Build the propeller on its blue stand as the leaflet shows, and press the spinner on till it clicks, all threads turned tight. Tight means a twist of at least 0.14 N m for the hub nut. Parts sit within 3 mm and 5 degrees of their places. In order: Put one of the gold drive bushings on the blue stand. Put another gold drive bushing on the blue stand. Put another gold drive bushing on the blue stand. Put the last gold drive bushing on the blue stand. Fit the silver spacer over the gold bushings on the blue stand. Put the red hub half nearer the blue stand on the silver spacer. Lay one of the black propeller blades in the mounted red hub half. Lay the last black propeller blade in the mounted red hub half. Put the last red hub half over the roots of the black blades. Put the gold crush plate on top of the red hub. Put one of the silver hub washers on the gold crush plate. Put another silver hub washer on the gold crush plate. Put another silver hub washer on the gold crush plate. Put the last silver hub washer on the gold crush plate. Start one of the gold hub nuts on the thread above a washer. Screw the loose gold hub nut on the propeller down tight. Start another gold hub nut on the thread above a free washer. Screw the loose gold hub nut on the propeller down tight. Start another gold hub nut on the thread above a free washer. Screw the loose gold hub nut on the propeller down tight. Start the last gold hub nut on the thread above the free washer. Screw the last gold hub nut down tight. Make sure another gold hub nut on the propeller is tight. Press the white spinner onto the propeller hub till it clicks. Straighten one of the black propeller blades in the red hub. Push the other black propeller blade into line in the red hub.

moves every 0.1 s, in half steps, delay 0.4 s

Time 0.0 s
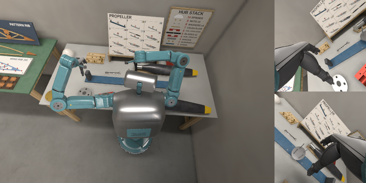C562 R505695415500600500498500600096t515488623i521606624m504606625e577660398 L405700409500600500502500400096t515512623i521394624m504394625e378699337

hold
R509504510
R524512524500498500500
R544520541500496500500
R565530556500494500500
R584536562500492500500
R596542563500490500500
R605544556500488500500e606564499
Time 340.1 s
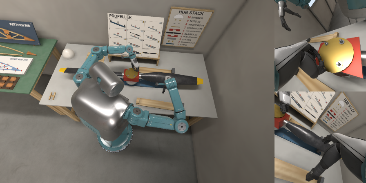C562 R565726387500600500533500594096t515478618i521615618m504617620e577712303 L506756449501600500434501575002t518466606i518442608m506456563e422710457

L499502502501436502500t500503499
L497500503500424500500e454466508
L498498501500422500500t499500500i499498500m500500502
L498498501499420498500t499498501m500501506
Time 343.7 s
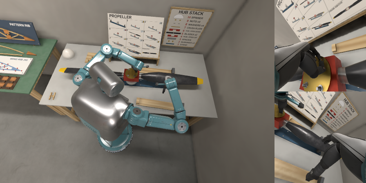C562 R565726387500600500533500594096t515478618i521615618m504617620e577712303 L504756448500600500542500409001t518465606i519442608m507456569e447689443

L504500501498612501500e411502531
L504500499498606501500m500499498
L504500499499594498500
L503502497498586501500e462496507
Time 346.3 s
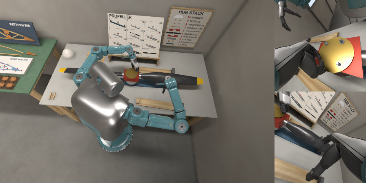C562 R565726387500600500533500594096t515478618i521615618m504617620e577712303 L506757449502600500434501575003t518467607i519442608m507455563e422709457

L499500502500426500500t500499499i500498500m500501504e454456508
L499500502500422500500t500498500i499498500m500500506
L498500501500422500500m500500506
L498500501500422500500m500500506e493450496
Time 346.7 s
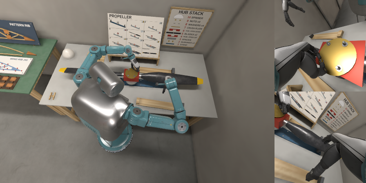C562 R565726387500600500533500594096t515478618i521615618m504617620e577712303 L506757448500600500422500562008t518471607i519439608m507455563e418708458

L498500501499424498500m500501505
L498498501499424498500m500500504e515470493
L498500501500412500500
L500498500500398500500
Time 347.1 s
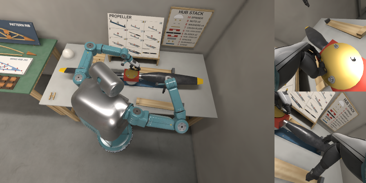C562 R565726387500600500533500594096t515478618i521615618m504617620e577712303 L505757449499600501401499511008t518470607i518437608m507456568e411699459

L500500500499392498500e576492481
L499500498500388500500
L498500499501386502500
L499500496501386502500e593510462
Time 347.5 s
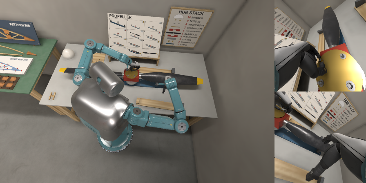C562 R565725387500600500533500594096t515478618i521615618m504617620e577712303 L504757449499600501412499453008t518470607i518437608m507456573e414692458

L499500496501386502500
L498502494501388502500e583504450
L498502494501406502500e565494453
L501498496501430502500e545488461
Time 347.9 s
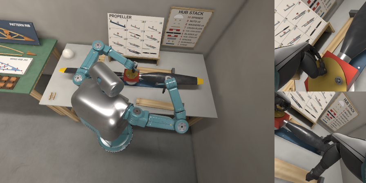C562 R565726387500600500533500594096t515478618i521615618m504617620e577712303 L504757449500600500474500404008t518470607i518437608m507456574e432692453

L499500496498460501500
L499500498500484500500
hold
hold
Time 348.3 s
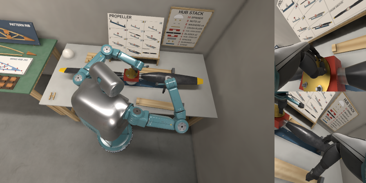C562 R565726387500600500533500594096t515478618i521615618m504617620e577712303 L504757448500600500543500410008t518470607i518437608m507456574e448693444

L501502502498502501500t500498500i500502500
Lt499495500i500505500
L501500502500504500500
Lt500496500i501505500
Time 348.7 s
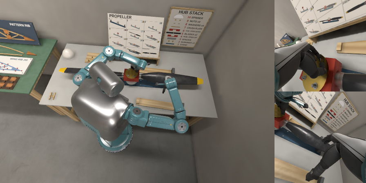C562 R565726387500600500533500594096t515478618i521615618m504617620e577712303 L504756448500600500565500424008t518470607i518437608m507456574e452692441

L500500500500506500500t500501499i500502499
L500500500500510500500t501498497i501505497m500500499
L500500500500516500500t501494495i501507495m500500497
L500500500500524500500t501492496i502508495e487484506
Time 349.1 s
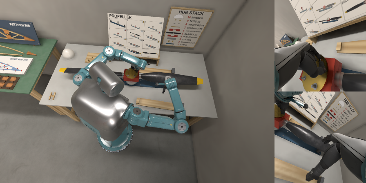C562 R565726387500600500533500594096t515478618i521615618m504617620e577712303 L504757448499600499564500423003t517466607i518441608m507456574e452692441

L502500501500544500500t501492497i502509496m500500497
L502498501500566500500m500500497
L501498502499588498500t501492497m500500497
L503500503499604498500m500500497e426478539
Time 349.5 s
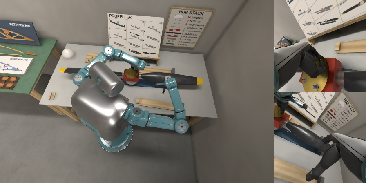C562 R565726387500600500533500594096t515478618i521615618m504617620e577712303 L504757448499600500558500418002t518466605i518442607m507456572e450692442

L503500503500610500500m500500497
L502500501498610501500e411494537
L504500501498612501500m500500497
L504500501500610500500e414510528
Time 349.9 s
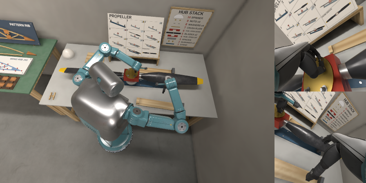C562 R565726387500600500533500594096t515478618i521615618m504617620e577712303 L504757449500600500514500401001t518466606i519443608m507456569e442688447

L504500501500598500500
L504502499498588501500m500499498e461494508
L504502499498580501500
L504500499500574500500
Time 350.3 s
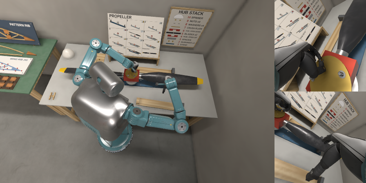C562 R565725387500600500533500594096t515478618i521615618m504617620e577712303 L504757449499600500437499423001t517466606i519443608m507456565e423686454

L504500499499572498500
L504500499499572498500e498568513
L504500499500578500500e512596511
L503500497500586500500e534600502
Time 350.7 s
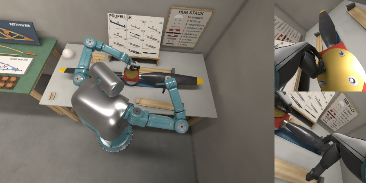C562 R565726387500600500533500594096t515478618i521615618m504617620e577713303 L505757449499600501402499479002t517466606i519443607m507455563e413686457

L503502497498584501500
L503502497498572501500
L501500496501548502500
L501500498501522502500
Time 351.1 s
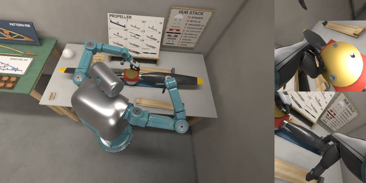C562 R565725387500600500533500594096t515478618i521615618m504617620e577712303 L505757449500600501403500526002t518466606i519444608m507455562e413700459

hold
hold
hold
Lt500495498i500504498
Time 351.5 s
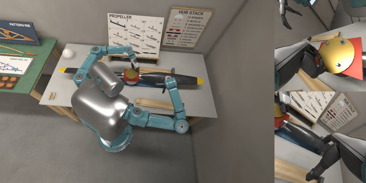C562 R565726387500600500533500594096t515478618i521615618m504617620e577712303 L506757449501600500433501575002t518466606i519444608m507455562e422709457

L501500498501496502500t499500500i500501500
L502500499501492502500t500501500i500499500
L500502500501490502500t500502500i500498500
L499502498501486502500t500503500i500498499
L499502498501476502500t500503501i500497500
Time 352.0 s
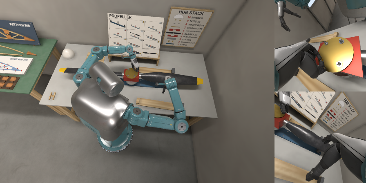C562 R565726387500600500533500594096t515478618i521615618m504617620e577712303 L506757449501600500435501576002t518466606i519443608m507455562e423709457

L498500501500456500500t500503500i500497500
L499500502500436500500t500502499e455472509
L499500502501424502500t500501499m500500501
L498500501500422500500t499498500i499498500m500501505e470448503
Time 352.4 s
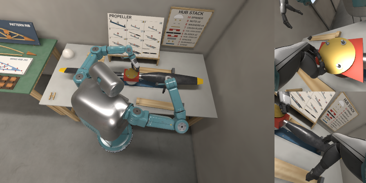C562 R565726387500600500533500594096t515478618i521615618m504617620e577712303 L506757449500600500428500569006t518469607i519441608m507455562e421709458

L498500501499422498500m500501506
L498500501500422500500m500500506e496450495
L498500501500420500500m500501505
L498500499500416500500
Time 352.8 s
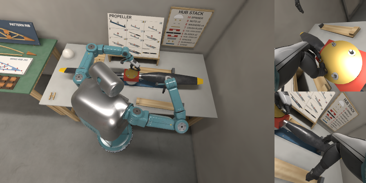C562 R565726387500600500533500594096t515478618i521615618m504617620e577712303 L506757449499600501406499535010t518472606i519439608m507455563e413704459

L498500501499406498500m500501503
L501500502499396498500e566486484
L500500500500390500500
L499498498501388502500
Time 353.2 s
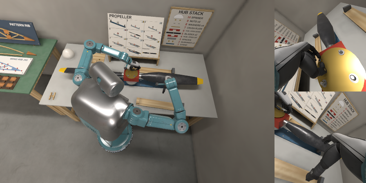C562 R565726387500600500533500594096t515478618i521615618m504617620e577712303 L505757449499600501404499471008t518470607i518437608m507456571e412694459

L499500496501386502500e597502462
L499500496501386502500m500500501
L499500496501386502500
L498502494501394502500e575504452
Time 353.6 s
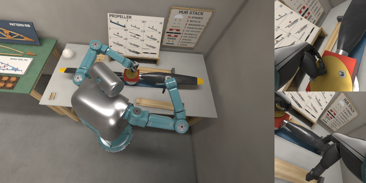C562 R565726387500600500533500594096t515478618i521615618m504617620e577712303 L505757449500600499452499412008t517470607i518437608m507457573e424692456

L498502494501414502500e559480453
L499498496500440500500
L499498498500470500500
hold
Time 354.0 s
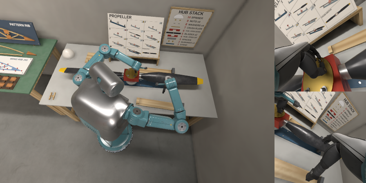C562 R565726387500600500533500594096t515478618i521615618m504617620e577712303 L504757449500600499533499405008t517470607i518437608m507457573e443694448

Lm499499501
hold
Lt500496499i500504500
Lt500495499i500505500
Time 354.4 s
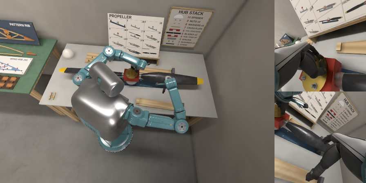C562 R565726387500600500533500594096t515478618i521615618m504617620e577712303 L504757448500600500565500424007t517470607i518437608m507457573e451693441

L500502500500502500500t500495500i500505500
Li500505500
L500500500500504500500t500501499i500502498
L501502502500508500500t501497497i501505496m500500497
L501502502500510500500t501493496i502508495
L500500500500516500500m500500497
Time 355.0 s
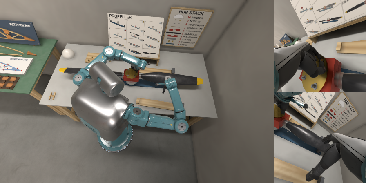C562 R565726387500600500533500594096t515478618i521615618m504617620e577712303 L504757448500600500564500423002t517466606i518440608m506456574e452693441

L500498500500528500500t501492497i502508497m500500497e489482505
L502500501500548500500i501508497m501500497
L503500503500570500500m501500497
L501500504498592501500t501492496i501509496m500500497
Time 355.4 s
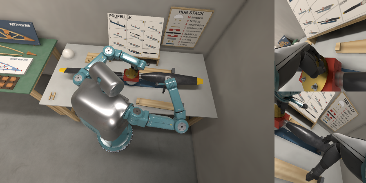C562 R565726387500600500533500594096t515478618i521615618m504617620e577712303 L504757448500600500560500420001t518466605i519442607m506456572e451693442

L503500503498606501500e422478540
L503502503500610500500i501508496m500500497
L502502501500612500500e407496538
L502502501498612501500m500500497
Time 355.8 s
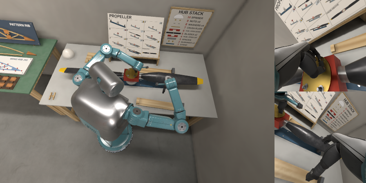C562 R565726387500600500533500594096t515478618i521615618m504617620e577712303 L504757448500600500529500404001t518465606i519442607m507456569e445689445

L504502501498608501500e420506524
L504502501499596498500
L504502499500586500500m500499499e462496507
L502502499498580501500
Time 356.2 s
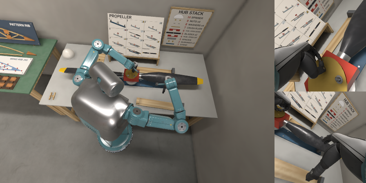C562 R565726387500600500533500594096t515478618i521615618m504617620e577712303 L504757449499600500451500413001t517466606i519443607m506456565e428686453

L504502499498574501500
L504502499500570500500
L504502499500572500500e500574513
L506502498498580501500e517600509
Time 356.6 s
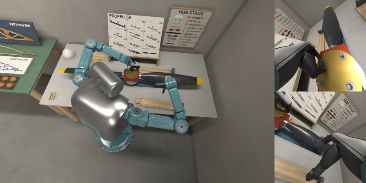C562 R565726387500600500533500594096t515478618i521615618m504617620e577713303 L505757449499600501408500461001t518466606i519443607m506456563e414687457

L504502499498586501500e537596499
L503502497498580501500
L503502497498568501500
L503502497498544501500
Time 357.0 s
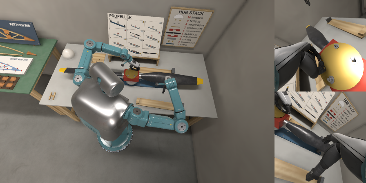C562 R565725387500600500533500594096t515478618i521615618m504617620e577713303 L505757449500600502402499522002t518466606i519443607m506455563e412695459

L501502498499518502500
hold
hold
L501502498501498502500t500494497i501505498
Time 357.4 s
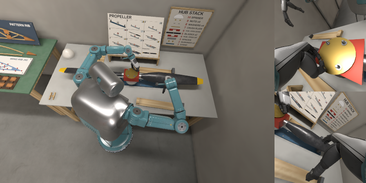C562 R565726387500600500533500594096t515478618i521615618m504617620e577712303 L506757449501600501430500571002t519466606i519443607m506455563e420709458

L501502498501496502500t500499499i500501499
L501502498498494501500t500501500i500499500
L501502498498490501500t500502500i500499500
L501502498501484502500t500503501i500498500
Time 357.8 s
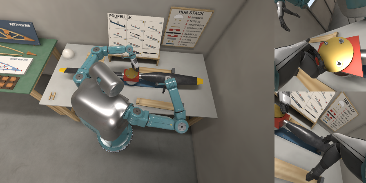C562 R565726387500600500533500594096t515478618i521615618m504617620e577712303 L506757449501600501436500577002t519466606i519443607m506455563e423710457

L502502499501476502500t500503500i500497500
L500502500500456500500t500503500
L498502501500436500500
L496500501500424500500t500502501e459464508
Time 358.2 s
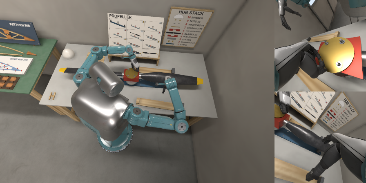C562 R565726387500600500533500594096t515478618i521615618m504617620e577712303 L506757449501600500432501573004t519467606i518442607m506455563e421710457

L498500501500422500500i499499500
L498500501498420499500t500499500
L498500501498420501500t500498500
L498500501500420500500e506486498
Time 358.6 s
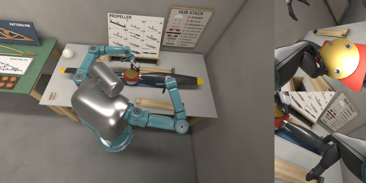C562 R565726387500600500533500594096t515478618i521615618m504617620e577712303 L506757449500600501413499548008t519470605i518439607m506455563e415708459

L500500500500414500500
L500500500499402498500
L500500500500394500500
L498500501500390500500e583494479
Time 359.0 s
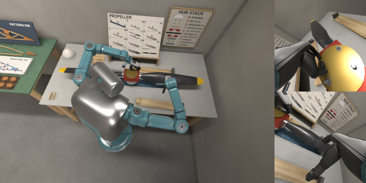C562 R565726387500600500533500594096t515478618i521615618m504617620e577712303 L505757449499600501400499492008t519470606i518439607m506455563e410699459

L498500501502388499500m500500501
L498500499502386501500i500499500m500501503e596506465
L499502496501386502500t499500500m500501507e594500457
L498502494499386502500m500501507e594470444
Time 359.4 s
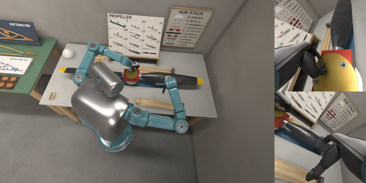C562 R565726387500600500533500594096t515478618i521615618m504617620e577712303 L505757449499600500429499430008t519469606i518438607m506455563e419699458

L498500494499396502500i500499501e579456443
L499498496501418502500e557472454
L501500498501444502500m500500501e536490468
L502500499500472500500
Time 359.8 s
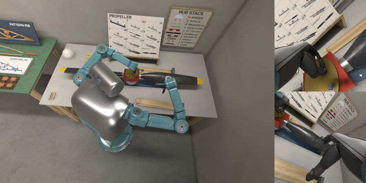C562 R565726387500600500533500594096t515478618i521615618m504617620e577712303 L504757449500600500504500400007t519469606i518438607m506456566e438699451

L500500500m500500501
hold
Lm500500501
hold
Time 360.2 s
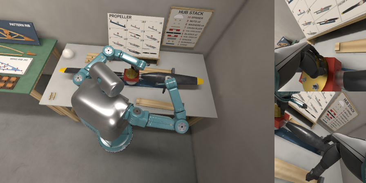C562 R565726387500600500533500594096t515478618i521615618m504617620e577712303 L504757448500600499562500421007t518469606i518437608m506456571e451693441

Lt500498500i500502500m500500503
Lt499495500i500505500
L500500500502502499500
Li501505500
L500500500500504500500t500501499i500501499
L500500500500506500500t501498498i501504497m500500498
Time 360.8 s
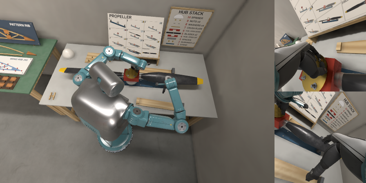C562 R565726387500600500533500594096t515478618i521615618m504617620e577712303 L504757448500600499565500424007t518469606i518437608m506457572e452693441

L500500500500508500500t501494496i501507495m500500497
L500500500500514500500t501492496i502508496m500500497
L500500500500520500500t501491496i502509496m500500497
L500500500500540500500m500500497
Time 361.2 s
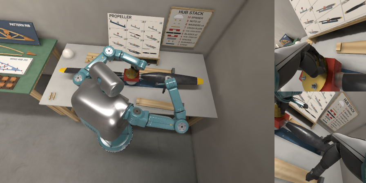C562 R565726387500600500533500594096t515478618i521615618m504617620e577712303 L504757448500600500563500423003t517466607i518441608m506457574e451693441

L501500502500562500500m500500497e465478521
L501500504500584500500m500500497
L503500503500602500500
L503500503500610500500m500500497e416482540
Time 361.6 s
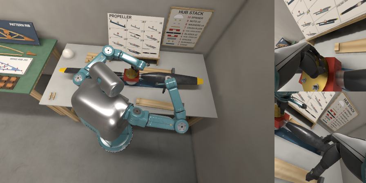C562 R565726387500600500533500594096t515478618i521615618m504617620e577712303 L504757448500600500555500417002t518466606i519441608m506457571e450692442

L503500503498610501500
L504502501498612501500m500500497e410500534
L504502501500612500500
L504502501500602500500e432508518
